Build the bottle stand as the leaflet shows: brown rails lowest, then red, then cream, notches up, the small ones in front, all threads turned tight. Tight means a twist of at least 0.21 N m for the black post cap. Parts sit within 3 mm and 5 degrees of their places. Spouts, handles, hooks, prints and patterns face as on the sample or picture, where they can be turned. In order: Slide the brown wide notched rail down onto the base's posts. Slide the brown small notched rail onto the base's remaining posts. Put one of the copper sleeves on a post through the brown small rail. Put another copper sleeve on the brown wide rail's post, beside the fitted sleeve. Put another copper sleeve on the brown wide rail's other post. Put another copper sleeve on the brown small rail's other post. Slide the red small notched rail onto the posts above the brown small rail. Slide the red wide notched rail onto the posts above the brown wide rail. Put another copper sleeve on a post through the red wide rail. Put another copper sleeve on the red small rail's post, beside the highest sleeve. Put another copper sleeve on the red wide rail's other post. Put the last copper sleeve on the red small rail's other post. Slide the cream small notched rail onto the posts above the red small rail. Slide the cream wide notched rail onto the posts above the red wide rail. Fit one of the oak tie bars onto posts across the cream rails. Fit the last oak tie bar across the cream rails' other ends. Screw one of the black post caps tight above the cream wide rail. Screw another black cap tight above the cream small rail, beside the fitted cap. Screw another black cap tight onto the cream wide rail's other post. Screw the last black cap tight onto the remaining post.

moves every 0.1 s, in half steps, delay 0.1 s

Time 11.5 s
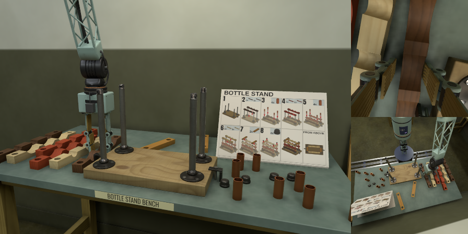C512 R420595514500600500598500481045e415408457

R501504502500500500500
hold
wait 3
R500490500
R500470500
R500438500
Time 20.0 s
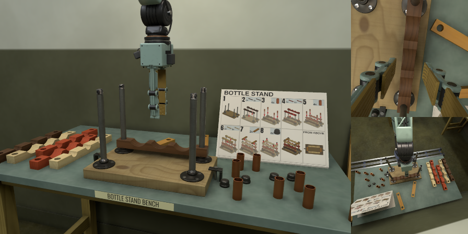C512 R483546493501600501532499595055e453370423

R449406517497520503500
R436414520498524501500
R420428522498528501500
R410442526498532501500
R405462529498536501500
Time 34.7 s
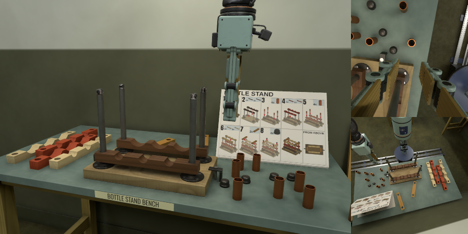C512 R540538431498600500472499404043e487357384

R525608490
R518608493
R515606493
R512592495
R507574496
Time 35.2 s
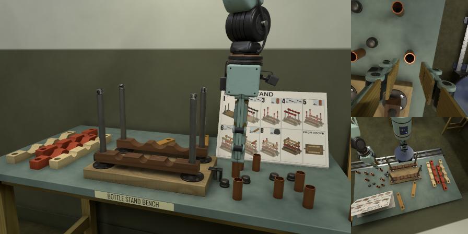C512 R546569429499600500472499404043e504380394

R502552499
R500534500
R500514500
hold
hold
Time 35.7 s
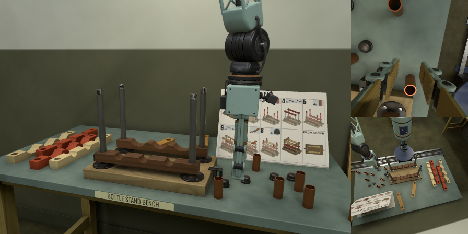C512 R546577429500600500472500404043e507386397

hold
R497486500
R494472499
R483458501
R470456504
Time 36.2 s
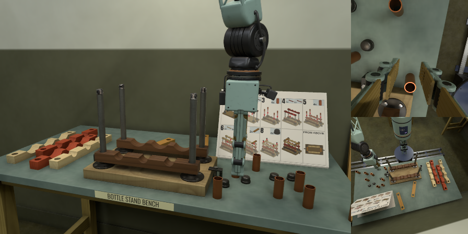C512 R545573428500600500472500404043e506383396

R453468506
R444484508
R451502507
R468510503
R486530501
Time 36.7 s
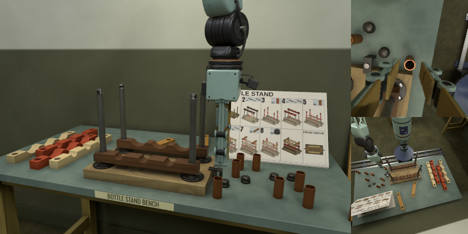C512 R532568430501600500472500404043e497375397

R493548501
R497544500
R500528500
R500512500
hold
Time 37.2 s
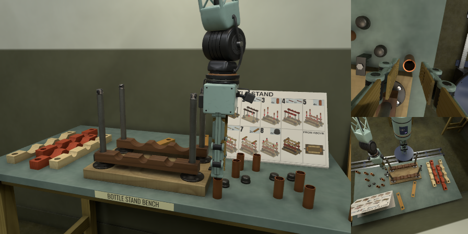C512 R532577430500600500472500404043e500382401

hold
hold
R500512500
R500524500
R501534502
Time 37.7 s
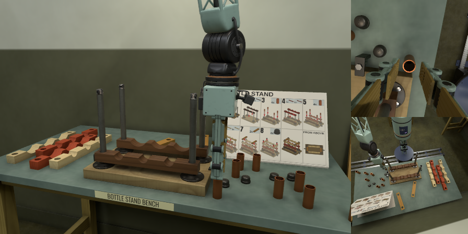C512 R531579430500600500472500404043e501383401

R501538502
R500532500
R499520498500500500474
R499506498
R500504500
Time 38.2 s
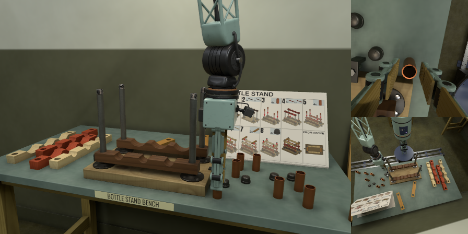C512 R531586430500600500472500404042e504390404

hold
hold
hold
hold
R500486500
R500468500
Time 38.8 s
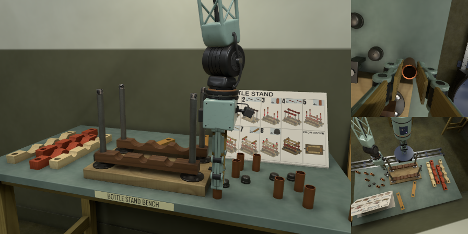C512 R531586430500600500472500404027e504390405

R500438500
R501414502
R498398501
R497394500
R498394501
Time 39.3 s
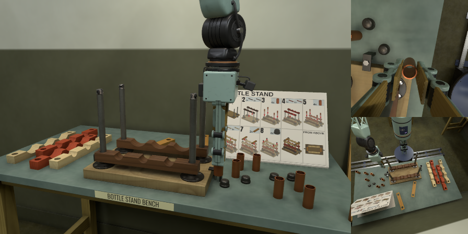C512 R531565430501600501472501404027e497375398

R500392500
R498392501
R497392503
R494392505
R491392508
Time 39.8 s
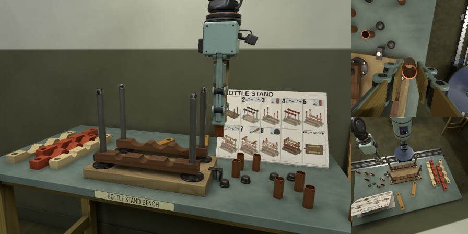C512 R531536431501600500472501404027e483356386

R483396517
R472402526
R458412534
R449426542
R447454546
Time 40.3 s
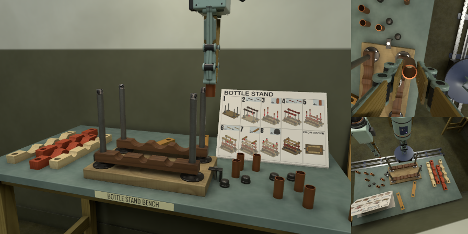C512 R523510437501600500472500404027e467342377

R451482541
R465504529
R480510517
R492508506
R498504501
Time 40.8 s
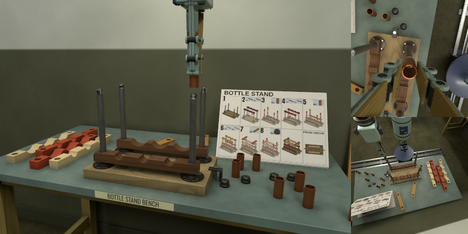C512 R513507445500600499472499404027e460340380

hold
hold
R500514500
R500526500
R501526502
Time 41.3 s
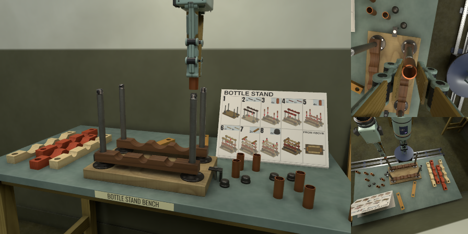C512 R513509445500600500472500404027e461340380

R500514500
R500506500
hold
hold
hold
R500514500
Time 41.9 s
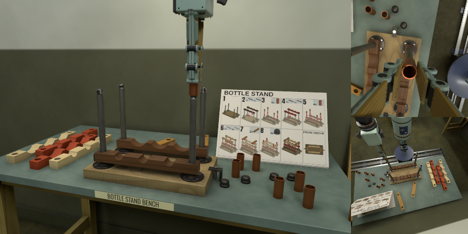C512 R513512445500600500472500404027e462342382

R500532500
R500558500
R500578500
R500592500
R500596500
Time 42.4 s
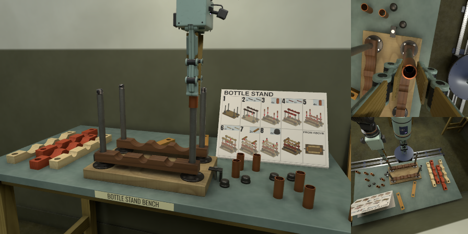C512 R513524445499600499472499404027e467348388

R499598498
R500598500
R500594500
R499586498
R499572498
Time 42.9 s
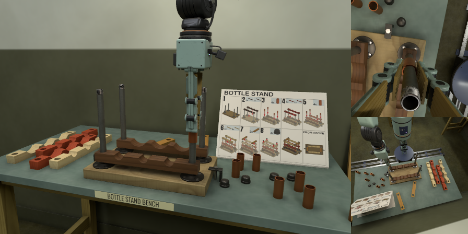C512 R514551445499600499472499404027e478363401

R499556498
R500536500
R500522500500500500516
R499510498
hold
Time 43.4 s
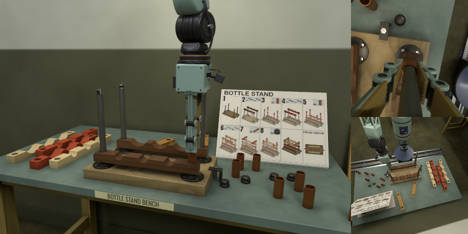C512 R513565445500600499472499404027e483373408

R500500500
hold
hold
hold
R500482500
R500462500
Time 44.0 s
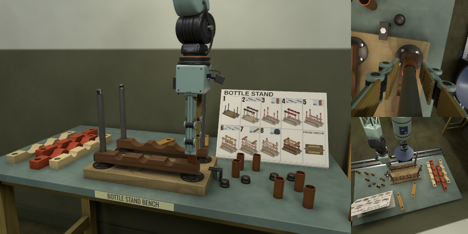C512 R513565445499600499472499404043e483373408

R499434498
R500416500
R500398500
R501392502
R501392502
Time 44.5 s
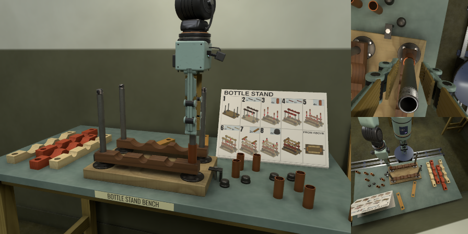C512 R513546445500600500472500404043e476360399

R500396500
R506412498
R519432497
R546460493
R571484485
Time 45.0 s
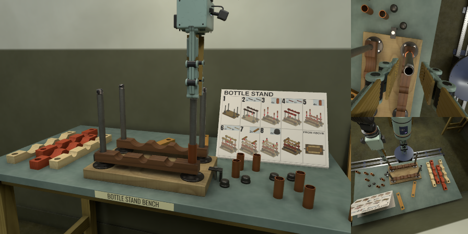C512 R515521445500600500472500404043e466346386

R593514480
R601536478500500500500
R599550478
R596558481
R591566482
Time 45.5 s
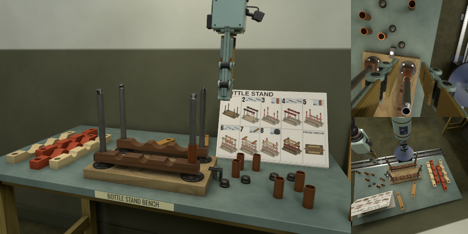C512 R538525439498600500472499404043e481354384

R587572480
R583578481
R578582485
R573588484
R567590484
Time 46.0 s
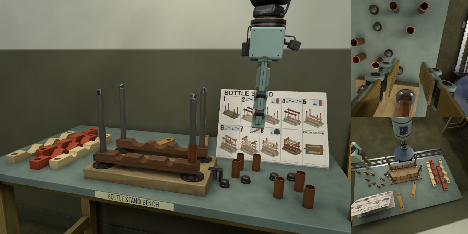C512 R561544435497600499472499404043e501371387

R559596487
R549598490
R533592493
R517576496
R509554498
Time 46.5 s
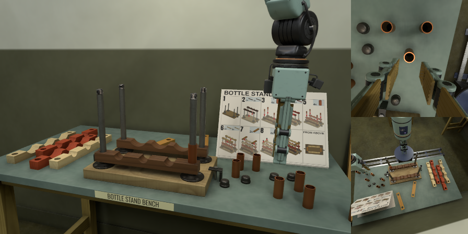C512 R576569431497600499472498404043e517392390

R504534499
R500516500
hold
hold
hold
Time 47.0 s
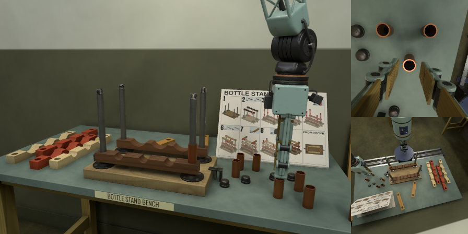C512 R577577431499600500472499404043e520397391

R500512500
R500524500
R500536500
R500540500
R500534500
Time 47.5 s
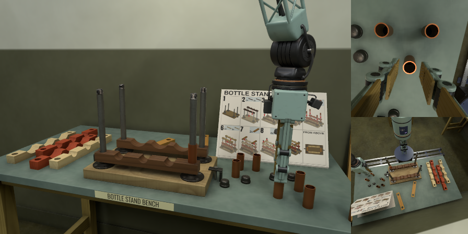C512 R577581431499600500472499404043e521400392

R501520502502500499474
R500508500
hold
hold
hold
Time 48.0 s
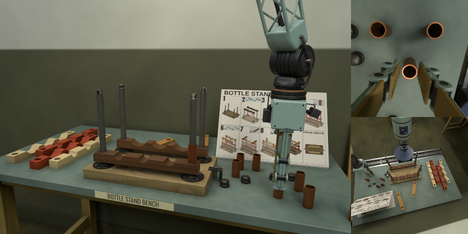C512 R577587431500600500472500404029e523404393

hold
hold
R500486500
R500468500
R498438501
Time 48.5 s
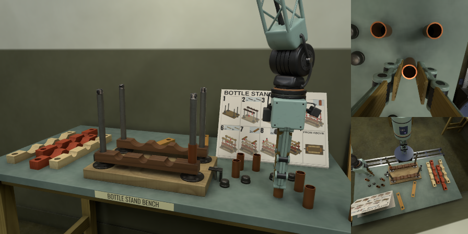C512 R577585431500600500472500404027e523403393

R494416505
R483404514
R473406527
R462410539
R453414544
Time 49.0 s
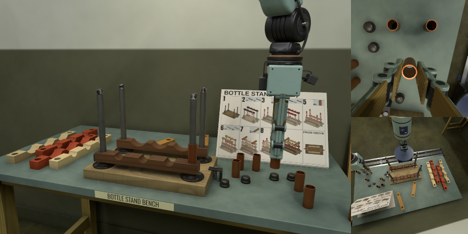C512 R572562435501600501472501404027e514387390

R450418546
R447422549
R447426552
R445428553
R444428554
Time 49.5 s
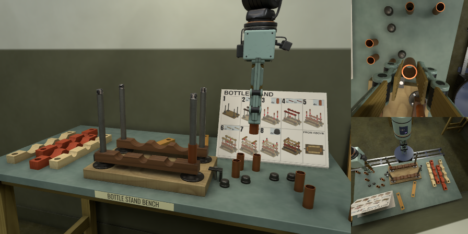C512 R557538450501600500472500404027e495370394

R444428554
R445428553
R444428554
R444428554
R443430553
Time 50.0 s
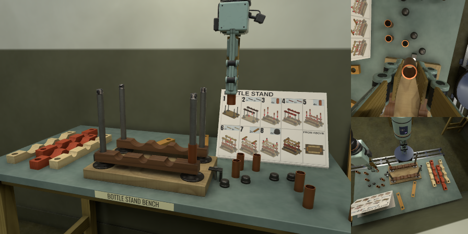C512 R543520463501600500472500404027e482362395

R442436556
R442444556
R447466552
R453484544
R467502530
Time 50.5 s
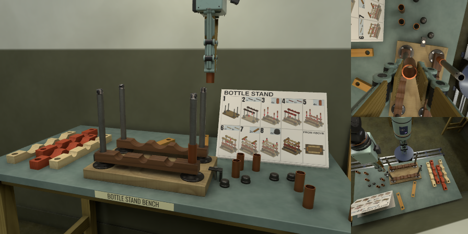C512 R528506477501600499472500404027e469356398

R481508518
R494504508
hold
hold
hold
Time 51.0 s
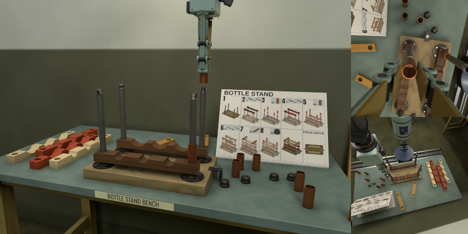C512 R524507481500600500472500404027e467357401

R500508500
R500516500501500502500
R500518500
R500514497
R499514498
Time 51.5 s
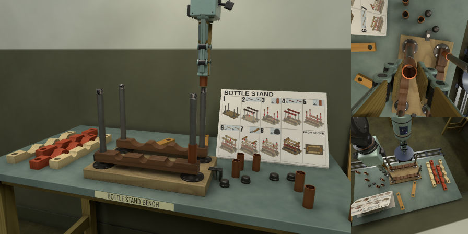C512 R524510481499600501472500404027e468358402

R500514500
R501508502
hold
R500500500
hold
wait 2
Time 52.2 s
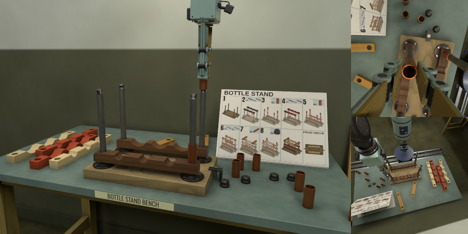C512 R524513481499600501472501404027e469359402

R500512500
R500530500
R500558500
R500578500
R500594500
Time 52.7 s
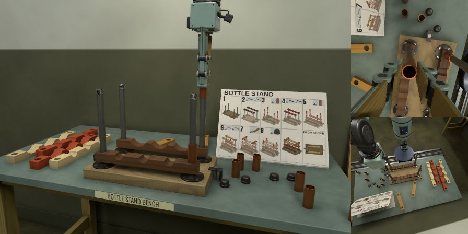C512 R524521481499600500472500404027e471362405

R500598500
R500598500
R500598500
R500594500
R500588500
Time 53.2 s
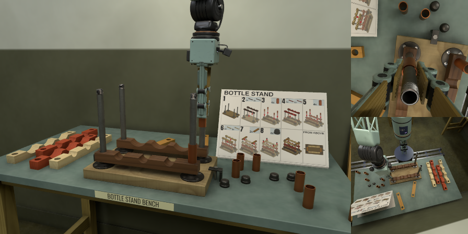C512 R524549481498600500472500404027e478376415

R499572498
R499556498
R499536498
R500522500499500498516
R500510500
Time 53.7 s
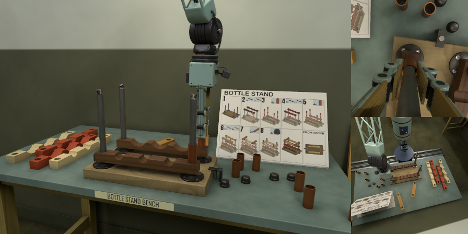C512 R524565481499600500472500404027e482388422

R500502500500500500500
hold
hold
hold
R500486500
R500466500
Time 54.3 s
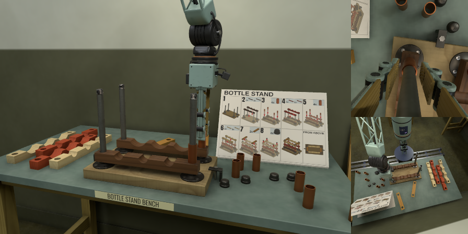C512 R524565481499600500472500404043e482388422

R500438500
R500420500
R500404500
R500398500
R500396500
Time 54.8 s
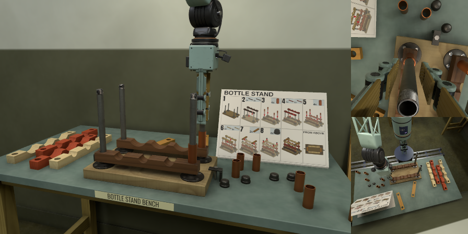C512 R524548481500600501472501404043e478376415

R503396500
R506406501
R511420501
R530440499
R550462498
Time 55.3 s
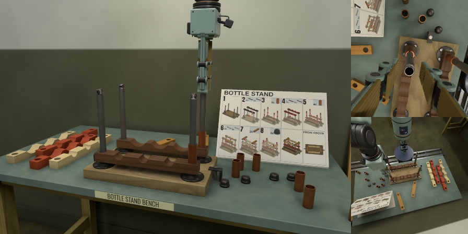C512 R526520481500600501472501404043e472362404

R566500498
R568534498
R570562497
R566580498
R563590497
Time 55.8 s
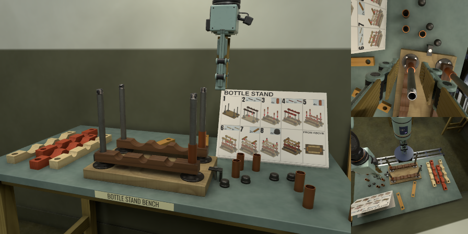C512 R541523480498600500472499404043e482370406

R561592499502500496500
R563588497
R567586496
R571584495
R571582495
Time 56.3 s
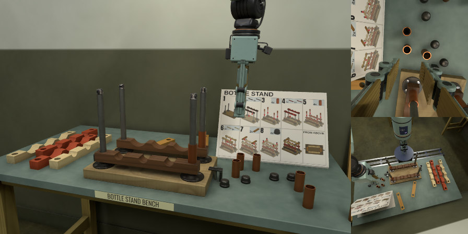C512 R560549479498600499472499404043e500394412

R563588497502500496500
R548592499
R533586499
R517572499
R506552501
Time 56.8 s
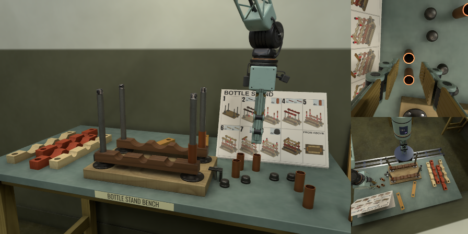C512 R573569478498600499472498404043e509410415

R501530502
R500512500
R500504500
hold
hold
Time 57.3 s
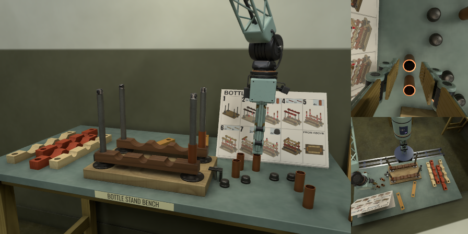C512 R574577478500600500472500404043e511415416

R500512500
R500524500
R500538500
R500540500
R500532500
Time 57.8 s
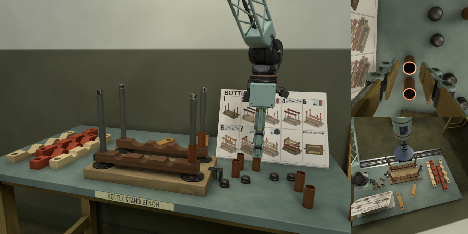C512 R574581478500600500472500404043e511418417

R500520500500500500474
R500508500
hold
hold
hold
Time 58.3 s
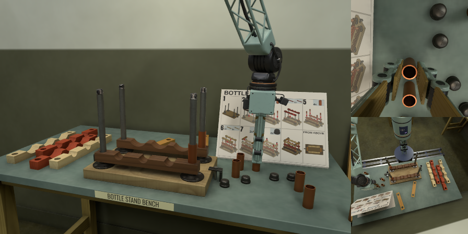C512 R574587478499600500472500404027e512422418

hold
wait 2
R500486500
R500466500
R498436501
R496412501500500500500
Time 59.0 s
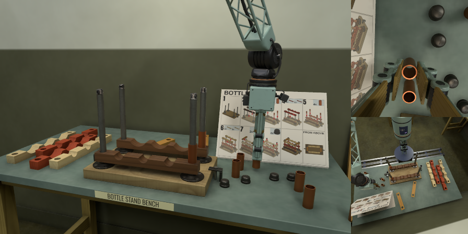C512 R574580478500600500472500404027e511416416

R484398503
R473396505
R458402509
R446406511
R436410511
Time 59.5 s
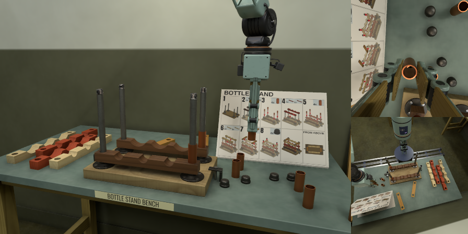C512 R567555480501600501472501404027e503399413

R433414514
R435414515
R438410513
R442406512
R446406511
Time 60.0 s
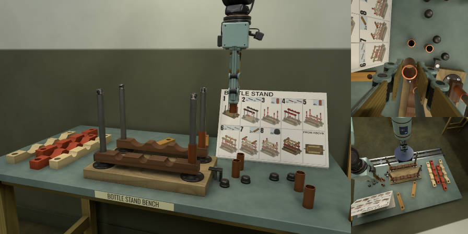C512 R549531483501600501472501404027e488379410

R445406512
R442410512
R426424514
R413440517
R403458521
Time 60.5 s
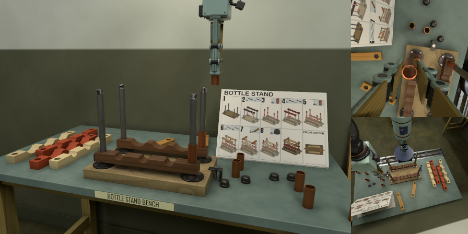C512 R530506487501600501472501404027e470361404

R397470520
R394482523
R391490522
R391498522498500504500
R393504521
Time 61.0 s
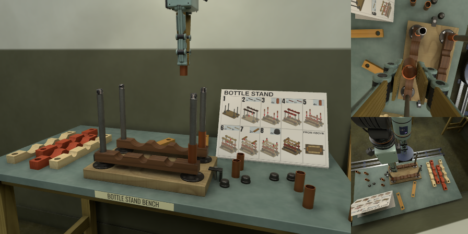C512 R504502492501600500472501404027e456354405

R393506521
R393506521
R393508521
R393510521
R393510521
